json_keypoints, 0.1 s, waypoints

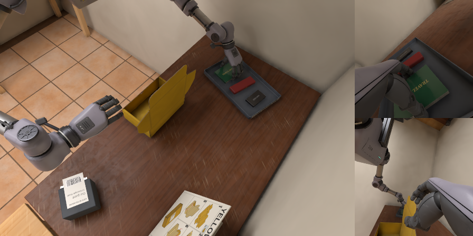R 323 -245 1147, -29 71 -64, 31 70 64, 40, tips 15 19 125, 23 75 126, 5 74 125, -13 74 122, -34 75 109. L 389 436 818, 1 1 -100, -99 16 -1, 88, tips 15 3 126, 25 -100 126, 5 -100 125, -15 -98 122, -38 -92 108. Base. Camera 730 -385 1769, -31 38 -87, 72 69 5
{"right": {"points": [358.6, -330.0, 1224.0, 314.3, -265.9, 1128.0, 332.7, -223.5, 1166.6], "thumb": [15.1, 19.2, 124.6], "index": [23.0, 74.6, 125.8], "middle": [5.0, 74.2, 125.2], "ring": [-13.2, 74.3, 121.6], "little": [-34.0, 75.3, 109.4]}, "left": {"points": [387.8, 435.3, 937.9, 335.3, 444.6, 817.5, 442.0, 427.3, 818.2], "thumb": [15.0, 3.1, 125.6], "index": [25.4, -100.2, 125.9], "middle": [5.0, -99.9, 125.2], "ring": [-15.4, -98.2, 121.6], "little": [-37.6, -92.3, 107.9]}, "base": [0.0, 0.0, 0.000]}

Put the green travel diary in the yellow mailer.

{"right": {"points": [358.4, -329.7, 1224.7, 314.4, -265.9, 1128.4, 332.2, -223.9, 1166.4], "thumb": [15.1, 20.1, 124.7], "middle": [5.0, 74.4, 124.6], "ring": [-13.3, 74.0, 121.7], "little": [-33.6, 75.5, 109.4]}, "left": {"points": [388.9, 436.0, 947.9, 343.1, 443.3, 828.0, 434.2, 428.7, 827.8], "thumb": [15.3, -15.4, 127.5], "index": [24.4, -88.2, 127.9], "middle": [5.0, -94.2, 126.0], "ring": [-15.4, -94.4, 122.2], "little": [-38.7, -94.9, 106.6]}, "base": [-0.3, 0.2, 0.000]}
